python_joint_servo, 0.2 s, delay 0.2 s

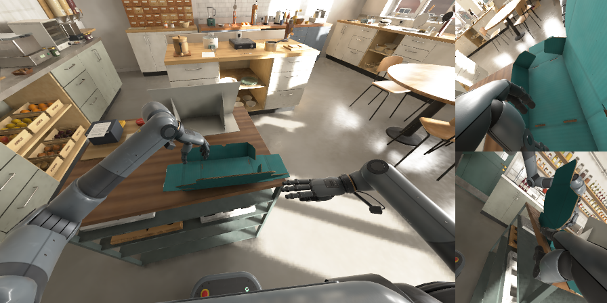R joints -23 59 13 114 115 -77 -78, 365 -325 863, 5 32 -95, 16 93 32, 51, tips 28 82 93, 34 145 94, 6 153 101, -22 144 97. L joints 39 42 -33 114 66 -84 -6, 537 84 962, -7 12 -99, -43 89 13, 64, tips 17 -3 124, 27 -83 125, 6 -84 125, -16 -85 121. Torso joints 659. Base. Camera 130 -7 1414, 69 -6 -72, -9 -100 0
right.servo_j([-0.397, 1.034, 0.232, 1.998, 2.009, -1.338, -1.364])
right.gripper.move(0.051)
right.move_thumb(0.028, 0.082, 0.093)
right.move_index(0.034, 0.145, 0.094)
right.move_middle(0.006, 0.153, 0.101)
right.move_ring(-0.022, 0.144, 0.097)
left.servo_j([0.674, 0.738, -0.577, 1.984, 1.151, -1.462, -0.113])
left.gripper.move(0.064)
left.move_thumb(0.017, -0.003, 0.124)
left.move_index(0.027, -0.083, 0.125)
left.move_middle(0.006, -0.084, 0.125)
left.move_ring(-0.016, -0.085, 0.121)
torso.move(0.659)
base.move(0.000, 0.000, 0.000)

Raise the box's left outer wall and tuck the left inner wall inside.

right.servo_j([-0.314, 0.998, 0.236, 1.758, 2.036, -1.318, -1.416])
right.move_index(0.034, 0.146, 0.093)
left.servo_j([0.806, 0.683, -0.610, 1.931, 1.042, -1.568, 0.208])
left.gripper.move(0.058)
left.move_thumb(0.017, -0.010, 0.123)
left.move_middle(0.006, -0.083, 0.125)
left.move_ring(-0.016, -0.083, 0.121)
base.move(0.000, 0.000, 0.001)
